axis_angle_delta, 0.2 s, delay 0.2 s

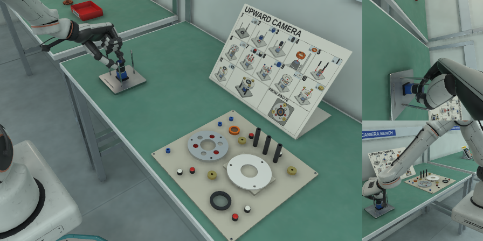R 589 360 78, 37 -53 -77, 85 52 5, 12, tips 20 43 176, 22 90 177, 10 64 89, -14 60 80, -31 59 72. Camera 101 -565 720, 48 56 -68, 76 -65 0

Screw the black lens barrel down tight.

position: 0.0 0.0 -0.2; rotation: -0.02 -0.01 -1.00 5.6; gripper: 0.0; thumb: 0.4 1.9 -0.6; index: 0.2 -1.8 -0.5; middle: 0.0 -0.1 0.0; ring: -0.1 0.1 -0.1; little: 0.1 0.0 0.0
